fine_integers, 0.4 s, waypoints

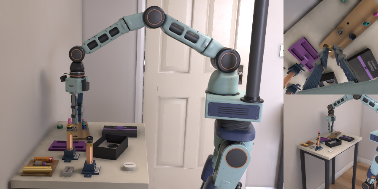R 642 179 86, 1 0 -100, -13 -99 -1, 20. Base. Camera 104 1507 498, 18 -96 -21, -98 -20 3
64221,17887,8552,-31297,2002,-144,2002,0,0,0

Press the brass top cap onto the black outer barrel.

59056,25139,12159,-31323,2267,-49,96,77,-44,3
